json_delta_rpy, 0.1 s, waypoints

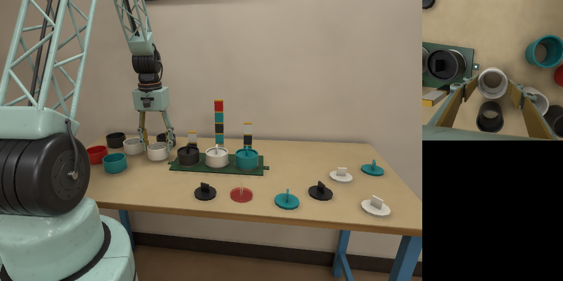R 627 -112 840, 0 0 -100, 23 97 0, 88. Base. Camera -392 -301 1289, 92 -3 -39, -5 -100 -3

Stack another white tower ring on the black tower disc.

{"arm": {"position": {"x": -3.1, "y": -7.0, "z": 26.9}, "rotation": {"roll": -0.1, "pitch": 0.3, "yaw": 0.1}, "grip": 0.45}, "base": {"forward": 0.0, "left": -0.2, "turn_left": 0.0}}
